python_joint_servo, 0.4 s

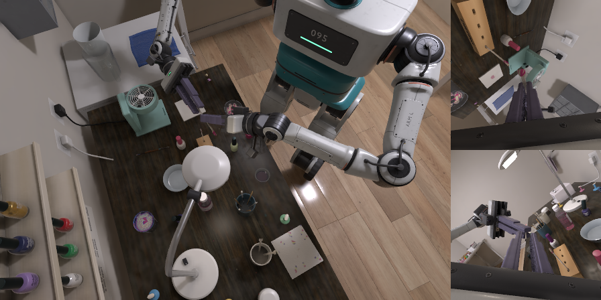R joints 62 85 -93 104 7 51 -74, 431 -229 205, 35 93 -9, 59 -30 -75, 18. L joints 75 22 -87 103 -109 28 138, 446 -182 203, 18 -87 -46, 72 -20 66, 4. Torso joints 325. Base. Camera 755 174 994, -30 -27 -91, -61 79 -4
right.servo_j([1.086, 1.485, -1.617, 1.817, 0.130, 0.882, -1.298])
right.gripper.move(0.018)
left.servo_j([1.303, 0.376, -1.515, 1.802, -1.911, 0.494, 2.403])
left.gripper.move(0.004)
torso.move(0.325)
base.move(0.000, 0.000, 0.000)

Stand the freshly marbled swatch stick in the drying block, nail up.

right.servo_j([1.086, 1.485, -1.617, 1.819, 0.129, 0.881, -1.296])
left.servo_j([1.330, 0.436, -1.546, 1.820, -1.844, 0.468, 2.315])
left.gripper.move(0.000)
